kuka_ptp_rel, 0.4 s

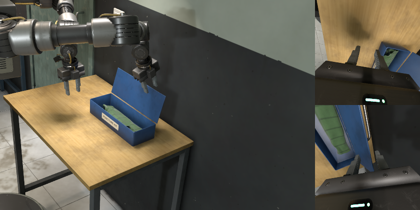R joints 102 35 -115 90 -57 -7 49, 652 -281 215, 37 4 -93, 92 10 37, 44. L joints 94 -11 -109 104 -73 -5 120, 391 -48 142, 9 1 -100, 99 10 9, 43. Torso joints 809. Base. Camera -240 -1473 934, 55 69 -48, 81 -57 10

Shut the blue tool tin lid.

R: PTP_REL {A1 -1.01, A2 5.71, A3 0.27, A4 12.95, A5 0.26, A6 -8.70, A7 4.92}
